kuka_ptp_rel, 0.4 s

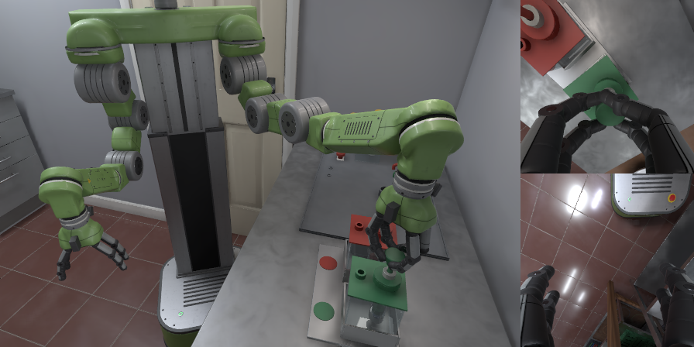R joints 13 -37 67 88 106 164 3, 373 -267 829, 0 0 -100, 0 100 0, 126, tips 18 -74 147, 18 74 147, -18 74 147, -18 -74 147. L joints 17 62 28 22 122 145 -55, 668 375 1017, 1 0 -100, 94 34 1, 0, tips 23 -2 138, 18 -10 142, -18 -7 142, -18 15 144. Torso joints 645. Base. Camera 1026 46 1454, -84 18 -52, 21 98 -1

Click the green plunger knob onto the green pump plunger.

R: PTP_REL {A1 0.20, A2 -0.50, A3 -0.06, A4 0.68, A5 0.15, A6 -0.09, A7 -0.09}
L: PTP_REL {A1 0.05, A2 6.07, A3 2.23, A4 -6.25, A5 -3.43, A6 4.29, A7 -3.49}
L: SET_thumb({thumb_x 0.0, thumb_y 8.5, thumb_z 7.9})
L: SET_index({index_x 0.0, index_y -10.1, index_z 14.1})
L: SET_middle({middle_x 0.0, middle_y -8.9, middle_z 13.9})
L: SET_ring({ring_x 0.0, ring_y 8.5, ring_z 14.4})
